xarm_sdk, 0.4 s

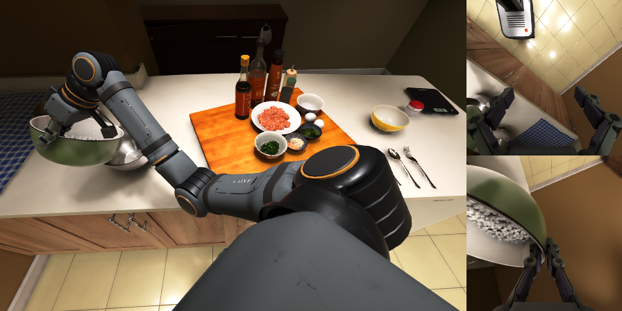R 636 14 297, 36 70 -62, -57 69 45, 6. L 404 339 379, 0 0 -100, 0 100 0, 106. Camera 108 -54 639, 41 -45 -79, -74 -67 0
right.set_servo_cartesian([636.0, 14.2, 297.2, 144.2, 40.2, -165.2])
right.set_gripper_position(50)
left.set_servo_cartesian([403.8, 338.5, 378.7, 180.0, -0.1, -180.0])
left.set_gripper_position(850)

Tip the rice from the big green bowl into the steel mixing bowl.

right.set_servo_cartesian([640.4, 33.6, 306.5, 140.1, 41.2, -167.1])
right.set_gripper_position(3)
left.set_servo_cartesian([402.5, 338.4, 379.1, 180.0, 0.0, -180.0])
